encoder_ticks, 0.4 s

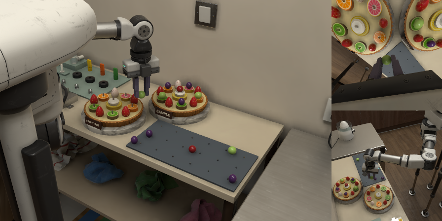R joints -61 99 91 98 81 88 83, 752 102 136, 0 -1 -100, 86 -50 0, 25. Torso joints 680. Base. Camera -147 -550 729, 73 45 -51, 54 -84 3
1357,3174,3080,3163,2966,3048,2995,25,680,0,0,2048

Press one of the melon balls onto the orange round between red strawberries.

1338,3158,3097,3094,2984,3044,3083,13,680,0,0,2048
